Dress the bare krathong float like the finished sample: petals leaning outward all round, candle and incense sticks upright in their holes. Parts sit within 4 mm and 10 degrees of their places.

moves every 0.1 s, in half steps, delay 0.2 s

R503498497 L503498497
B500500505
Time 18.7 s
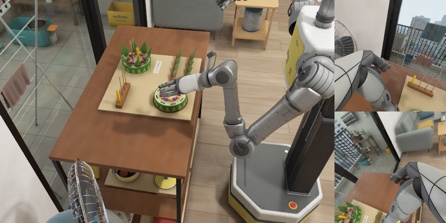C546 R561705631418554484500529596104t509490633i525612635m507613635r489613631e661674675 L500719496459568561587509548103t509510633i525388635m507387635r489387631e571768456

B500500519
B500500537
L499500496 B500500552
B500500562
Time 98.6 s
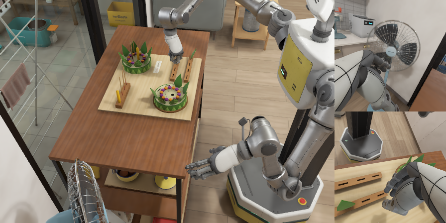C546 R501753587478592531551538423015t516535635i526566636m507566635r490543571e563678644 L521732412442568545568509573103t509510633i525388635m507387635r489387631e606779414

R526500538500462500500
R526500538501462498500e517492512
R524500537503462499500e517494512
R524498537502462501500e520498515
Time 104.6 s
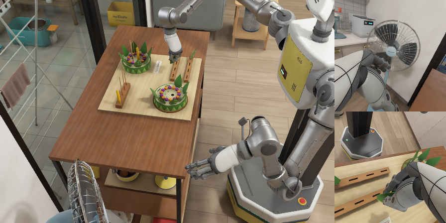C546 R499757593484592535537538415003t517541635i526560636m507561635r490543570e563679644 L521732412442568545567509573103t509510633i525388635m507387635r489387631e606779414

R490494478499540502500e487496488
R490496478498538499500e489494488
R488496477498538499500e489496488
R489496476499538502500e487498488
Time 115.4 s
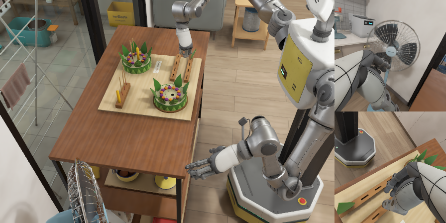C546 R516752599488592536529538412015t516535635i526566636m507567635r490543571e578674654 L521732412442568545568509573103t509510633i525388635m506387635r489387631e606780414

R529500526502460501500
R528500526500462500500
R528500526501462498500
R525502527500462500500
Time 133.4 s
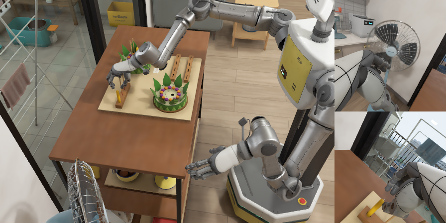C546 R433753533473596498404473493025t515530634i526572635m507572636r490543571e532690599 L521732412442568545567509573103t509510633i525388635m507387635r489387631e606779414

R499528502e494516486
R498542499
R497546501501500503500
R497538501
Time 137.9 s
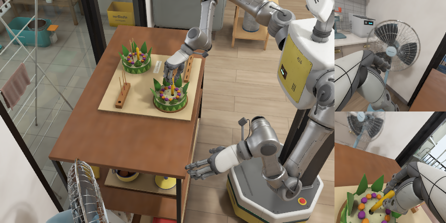C546 R498753540482597487420478445008t516537635i526562635m507560635r490543570e558681640 L521732412442568545568509573103t509510633i525388635m507387635r489387631e606780414

hold
R501502503
R503506505
hold
hold
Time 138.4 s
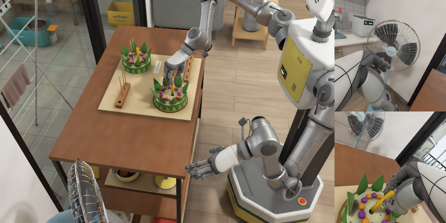C546 R498753541482598488420478445008t516537635i526562635m507560635r490543570e558682640 L521732412442568545568509573103t509510633i525388635m506387635r489387631e606780414

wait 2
R502500501
R502502501
R502506501
R503510499
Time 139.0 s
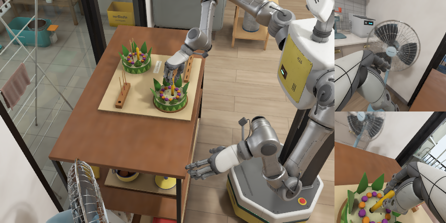C546 R498754541482598488420478445008t516537635i526562635m507560635r490543570e558682640 L521732412442568545568509573103t509510633i525388635m506387635r489387631e606780414

R501516498
R501522498503500499500
R501522498
R501518496503500499500
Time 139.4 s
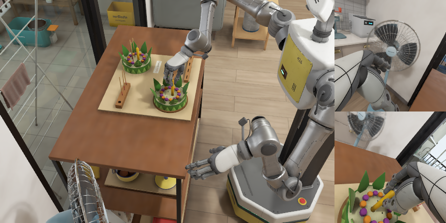C546 R498757541482598488420478445008t516537635i526562635m507560635r490543570e557685640 L521732412442568545568509573103t509510633i525388635m506387635r489387631e606780414

R501508498503500499500
hold
hold
hold
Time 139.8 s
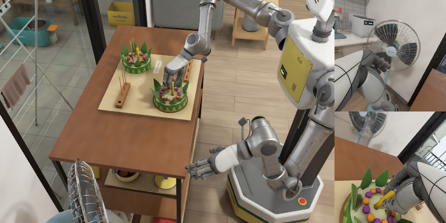C546 R497760540483598490419480444008t516537635i526562635m507560635r490543570e555686639 L521732412442568545567509573103t509510633i525388635m506387635r489387631e606780414

Rt500501500
Rt500501500i500499500m500499500
Rt500499500i500501500m500501500
hold
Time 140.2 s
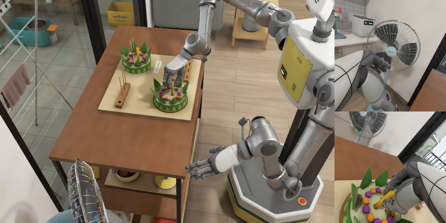C546 R497760540483598490419480444008t516536635i526562635m507560635r490543570e555686639 L521732412442568545567509573103t509510633i525388635m506387635r489387631e606780414

Rt500499500i500502500m500502500
Rt500498500i500502500m500502500
Rt499495500i500505500m500506500
Rt500497500m500507500r500500501
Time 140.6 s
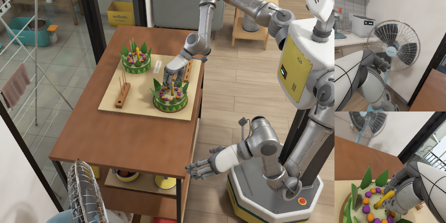C546 R497760540483598490419480444012t516535635i526564635m507562636r490543570e555686639 L521732412442568545568509573103t509510633i525388635m506387635r489387631e606780414

hold
hold
R502486501
R502464501
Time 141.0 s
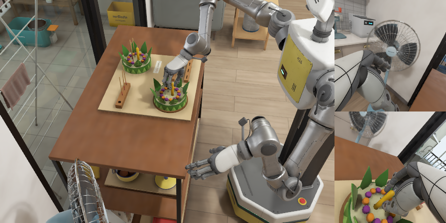C546 R497760540483598490419480444020t515532635i526568635m507569636r490543571e555686639 L521732412442568545568509573103t509510633i525388635m507387635r489387631e606780414

R492440499500502500500
R475424500501504498500e503440484
R447428502503506497500
R417448503504510493500
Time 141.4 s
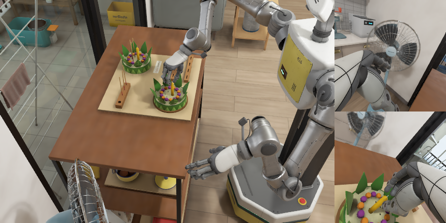C546 R495750540484598490419481445020t515532635i526568635m507569636r490543571e557678638 L521732412442568545567509573103t509510633i525388635m506387635r489387631e606779414

R398466503505512491500
R391474505505514491500e462464434
R391478505506514494500e460468427
R393480506506514494500e460476422
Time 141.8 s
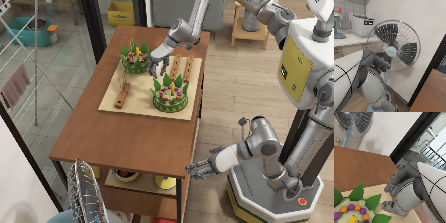C546 R475741542490599494413488451020t515532635i526568635m507569636r490543571e552668628 L521732412442568545567509573103t509510633i525388635m506387635r489387631e606779414

R393484506504514493500e457488417
R389486507504514493500
R391492505506514494500
R398500505506512494500
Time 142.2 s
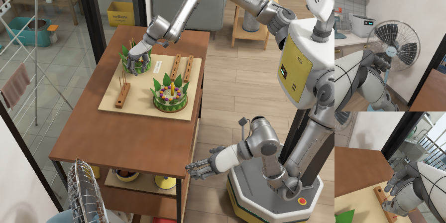C546 R453738543496600497409495460020t515532635i526568635m507569636r490543571e543664612 L521732412442568545567509573103t509510633i525388635m507387635r489387631e606779414

R418512506504510495500
R450522505503508499500
R478522504
hold
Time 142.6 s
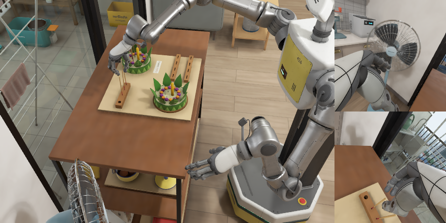C546 R435740544501600499406500466020t515532635i526568635m507569636r490543571e535672597 L521732412442568545567509573103t509510633i525388635m507387635r489387631e606779414

R501502503
hold
R504500501500500500500
R504500501
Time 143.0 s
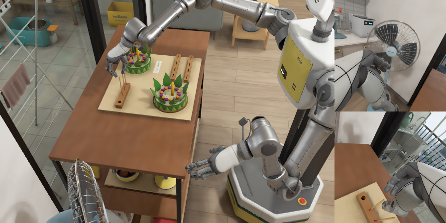C546 R434741544500600500406500467020t515532635i526568635m507569636r490543571e535673596 L521732412442568545567509573103t509510633i525388635m506387635r489387631e606779414

hold
R504510501
R506530502e494516492
R506546502e492522491
R505548504e492526493
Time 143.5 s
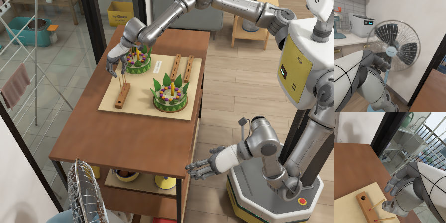C546 R434743544500600500406500466020t515532635i526568635m507569636r490543571e534674596 L521732412442568545567509573103t509510633i525388635m506387635r489387631e606779414

R505534504
R505514504
hold
hold
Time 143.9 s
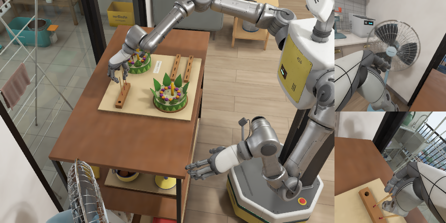C546 R435752545500600500406500466020t515532635i526568635m507569636r490543571e534677596 L521732412442568545568509573103t509510633i525388635m506387635r489387631e606779414

Rt501506500i500497500m500496500
Rt501507500i500495500m500494500
Rt501507500
Rt501506500i499495500m500494500
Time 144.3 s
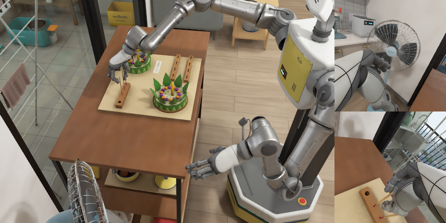C546 R435752545500600500406500467016t516535635i526567635m507567636r490543571e534677596 L521732412442568545567509573103t509510633i525388635m507387635r489387631e606779414

Rt501505500i499495500m500494500
Rt501505500i500495500m500494500
Rt501504500i500495500m500494500
Ri500495500
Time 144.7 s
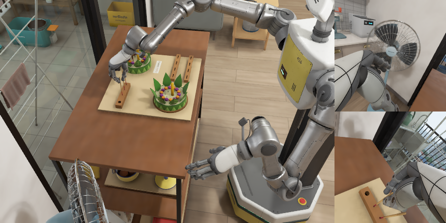C546 R435752545500600500406500466001t517543635i525560635m507559636r490543571e534677596 L521732412442568545568509573103t509510633i525388635m507387635r489387631e606779414

Rt500502499i500499500m500498499
Rt500503499i500499499m500498499r500500499
Rt500503499i500499499
hold
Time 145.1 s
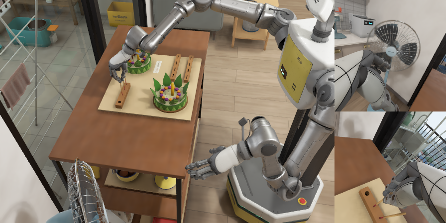C546 R435752545500600500406500467000t518545635i526557636m507555635r490543571e534677596 L521732412442568545568509573103t509510633i525388635m507387635r489387631e606779414

hold
R501498504
R499494508
R500474506
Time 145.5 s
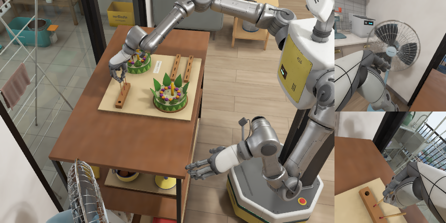C546 R435752545500600500406500466000t518546634i526556635m507554635r490543570e534677596 L521732412442568545568509573103t509510633i525388635m507387635r489387631e606779414

R503452503
R504444501t500502500
R504452499
R504474501t500501500
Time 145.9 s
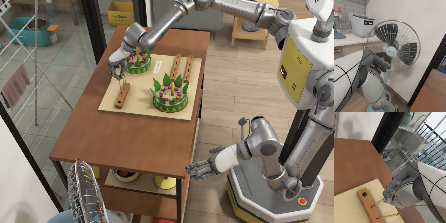C546 R434745546500600500406500467000t518546634i526556635m507554635r490543570e535674597 L521732412442568545568509573103t509510633i525388635m506387635r489387631e606779414

R502488501m500500499
hold
hold
hold
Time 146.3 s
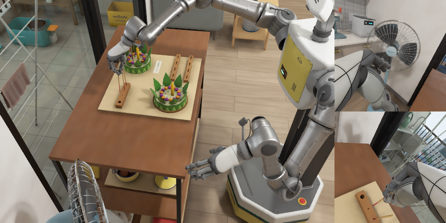C546 R434741546500600500406500466000t518547635i526556635m507555635r490543570e535673597 L521732412442568545568509573103t509510633i525388635m507387635r489387631e606779414

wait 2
R504498499
hold
R504498501
hold
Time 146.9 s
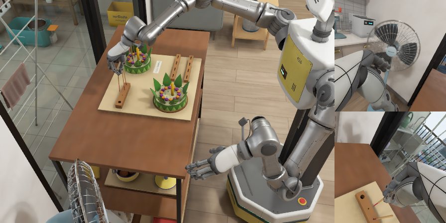C546 R434741546500600500406500467000t518547635i526556635m507555635r490543570e535673597 L521732412442568545568509573103t509510633i525388635m507387635r489387631e606779414

hold
R513478500500498500500e501490496
R525458502501492498500e510476507
R552448502499482497500e519470533
R577454503497472497500e528472557
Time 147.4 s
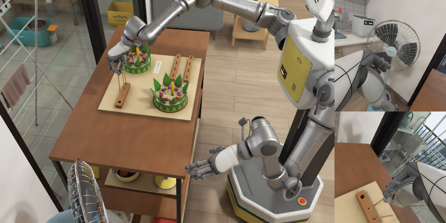C546 R436738545500600500406500465000t518547635i526556635m507555635r490543570e537669599 L521732412442568545568509573103t509510633i525388635m507387635r489387631e606779414

R591466506497466495500e532478565
R594476507498462493500e531486560
R596486503498462493500
R596494503498462493500
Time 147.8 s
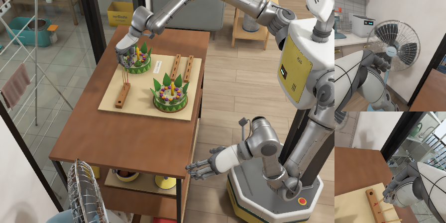C546 R451730546502600499415501447000t518547635i526556635m507555635r490543570e544663612 L521731412442568545568509573103t509510633i525388635m507387635r489387631e606779414

R597496504498462493500
R597500504501462492500e528502544
R597504504501464492500e524502537
R594512500500464494500e521508534
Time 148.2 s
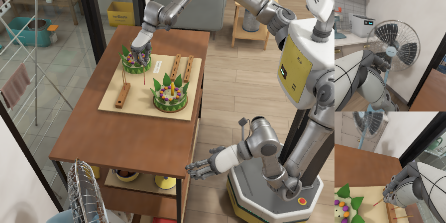C546 R471729546506600499432503426000t518547635i526556635m507555635r490543570e551663624 L521732412442568545568509573103t509510633i525388635m507387635r489387631e606779414

R584530501500466494500e512518527
R570544503500472494500e505522518
R542548501500484494500
R518540502
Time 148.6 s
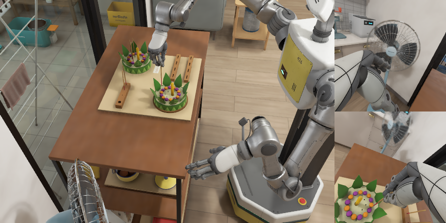C546 R489733547509600502453506412000t518547635i526556635m507555635r490543570e556665631 L521732412442568545568509573103t509510633i525388635m506387635r489387631e606780414

R504524499
hold
hold
hold
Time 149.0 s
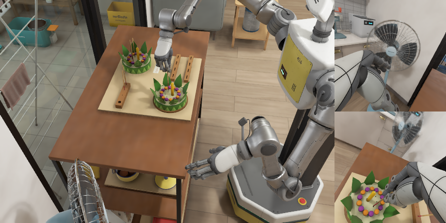C546 R492740547511599502457507410000t518547635i526556635m507555635r490543570e555667631 L521732412442568545568509573103t509510633i525388635m506387635r489387631e606780414

R503502503
R501506503
R501508503
R502508501
